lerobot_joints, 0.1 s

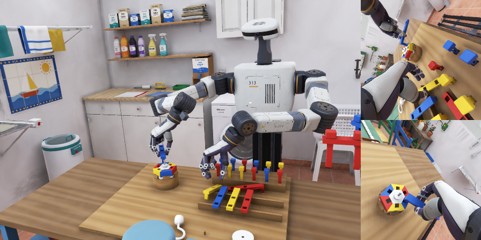R joints 71 50 -65 102 41 -112 96, 583 -340 122, 1 -2 -100, 50 -87 2, 16, tips 16 31 124, 24 62 125, 6 62 125, -10 43 56, -22 41 51. L joints 76 7 -74 64 85 -59 -51, 639 -106 75, 31 0 -95, 10 99 3, 33, tips 15 -23 124, 24 -71 125, 7 -70 125, -10 -40 66, -21 -39 60. Torso joints 715. Base. Camera 1552 170 570, -88 -38 -28, -38 92 -8
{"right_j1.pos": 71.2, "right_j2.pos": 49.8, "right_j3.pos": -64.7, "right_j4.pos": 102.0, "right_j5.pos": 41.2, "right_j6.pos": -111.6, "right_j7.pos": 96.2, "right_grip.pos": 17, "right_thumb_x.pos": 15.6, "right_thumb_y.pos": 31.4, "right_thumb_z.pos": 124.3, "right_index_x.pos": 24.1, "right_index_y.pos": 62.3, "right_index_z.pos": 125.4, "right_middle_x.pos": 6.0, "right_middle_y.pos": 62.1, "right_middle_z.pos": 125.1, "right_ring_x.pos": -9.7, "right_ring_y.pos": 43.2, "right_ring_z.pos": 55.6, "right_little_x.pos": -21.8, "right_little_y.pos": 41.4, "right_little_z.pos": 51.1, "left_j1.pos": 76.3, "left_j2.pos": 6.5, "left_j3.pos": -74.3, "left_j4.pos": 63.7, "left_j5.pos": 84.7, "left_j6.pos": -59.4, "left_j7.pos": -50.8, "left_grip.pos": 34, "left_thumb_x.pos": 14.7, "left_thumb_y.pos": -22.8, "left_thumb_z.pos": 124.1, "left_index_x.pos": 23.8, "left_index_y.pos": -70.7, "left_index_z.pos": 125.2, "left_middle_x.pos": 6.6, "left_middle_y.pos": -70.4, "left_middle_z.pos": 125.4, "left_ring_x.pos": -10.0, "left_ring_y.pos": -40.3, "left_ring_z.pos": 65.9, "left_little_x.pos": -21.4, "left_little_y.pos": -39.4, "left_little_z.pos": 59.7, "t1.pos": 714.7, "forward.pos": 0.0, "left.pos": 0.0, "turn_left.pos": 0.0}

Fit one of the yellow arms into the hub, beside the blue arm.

{"right_j1.pos": 71.2, "right_j2.pos": 49.9, "right_j3.pos": -64.7, "right_j4.pos": 102.0, "right_j5.pos": 41.2, "right_j6.pos": -111.5, "right_j7.pos": 96.2, "right_grip.pos": 1, "right_thumb_x.pos": 16.7, "right_thumb_y.pos": 47.6, "right_thumb_z.pos": 119.3, "right_index_x.pos": 22.8, "right_index_y.pos": 54.5, "right_index_z.pos": 123.1, "right_middle_x.pos": 5.4, "right_middle_y.pos": 52.5, "right_middle_z.pos": 120.5, "right_ring_x.pos": -9.8, "right_ring_y.pos": 42.6, "right_ring_z.pos": 55.8, "right_little_x.pos": -21.3, "right_little_y.pos": 41.0, "right_little_z.pos": 51.5, "left_j1.pos": 75.7, "left_j2.pos": 6.6, "left_j3.pos": -74.4, "left_j4.pos": 63.6, "left_j5.pos": 84.4, "left_j6.pos": -58.9, "left_j7.pos": -51.0, "left_grip.pos": 34, "left_thumb_x.pos": 14.8, "left_thumb_y.pos": -22.4, "left_thumb_z.pos": 124.2, "left_index_x.pos": 23.8, "left_index_y.pos": -70.6, "left_index_z.pos": 125.2, "left_middle_x.pos": 6.6, "left_middle_y.pos": -70.3, "left_middle_z.pos": 125.4, "left_ring_x.pos": -10.0, "left_ring_y.pos": -40.3, "left_ring_z.pos": 65.9, "left_little_x.pos": -21.0, "left_little_y.pos": -39.5, "left_little_z.pos": 59.4, "t1.pos": 714.7, "forward.pos": 0.0, "left.pos": 0.0, "turn_left.pos": 0.0}
